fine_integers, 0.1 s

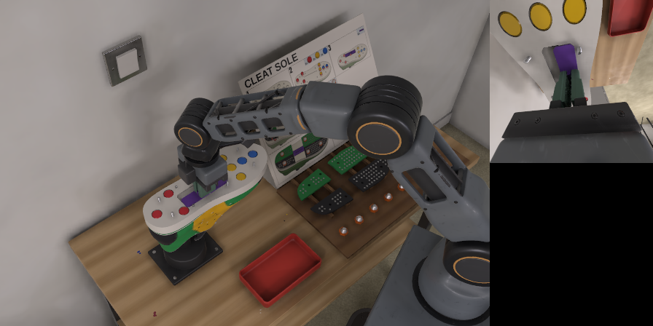R 577 94 220, 1 0 -100, -94 33 -1, 5. Camera 141 633 1118, 34 -54 -77, -85 -52 -1
57721,9408,22010,-18140,25576,-80,544

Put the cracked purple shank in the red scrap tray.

57737,9407,21806,-18140,25564,-47,0
